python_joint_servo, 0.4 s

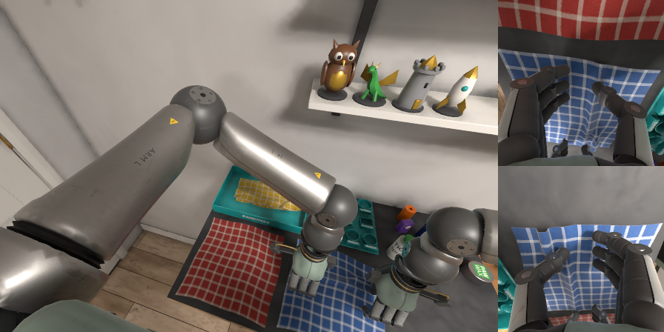R joints 101 48 -123 128 -66 -8 -14, 379 -229 33, -3 0 -100, -100 0 3, 32, tips 0 -26 145, 23 24 146, 0 24 146, -23 24 147. L joints 96 1 -113 106 -67 1 14, 382 -45 33, -2 1 -100, 100 -1 -2, 32, tips 0 25 145, 23 -24 146, 0 -24 146, -23 -24 146. Torso joints 789. Base. Camera 134 23 650, 69 22 -69, 31 -95 0
right.servo_j([1.762, 0.836, -2.154, 2.237, -1.145, -0.140, -0.245])
right.gripper.move(0.032)
right.move_thumb(0.000, -0.026, 0.145)
right.move_index(0.023, 0.024, 0.146)
right.move_middle(0.000, 0.024, 0.146)
right.move_ring(-0.023, 0.024, 0.147)
left.servo_j([1.669, 0.015, -1.964, 1.851, -1.167, 0.009, 0.237])
left.gripper.move(0.032)
left.move_thumb(0.000, 0.025, 0.145)
left.move_index(0.023, -0.024, 0.146)
left.move_middle(0.000, -0.024, 0.146)
left.move_ring(-0.023, -0.024, 0.146)
torso.move(0.789)
base.move(0.000, 0.000, 0.000)

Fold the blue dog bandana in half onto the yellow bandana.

right.servo_j([1.746, 0.833, -2.158, 2.227, -1.136, -0.153, -0.253])
right.move_ring(-0.023, 0.024, 0.146)
left.servo_j([1.656, 0.018, -1.974, 1.844, -1.155, -0.006, 0.226])
left.move_thumb(0.000, 0.026, 0.145)
